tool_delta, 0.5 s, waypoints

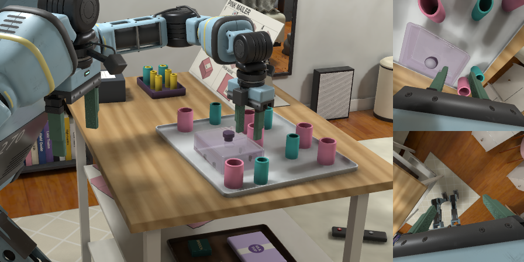R -188 410 960, 0 100 0, -28 0 -96, 110. L 138 590 1421, 0 100 0, 66 0 -75, 49. Base. Camera 698, 1 38 92, 100 -2 0

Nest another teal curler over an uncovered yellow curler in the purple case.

R500500500500500500500 L479570513500500506500 B500500500
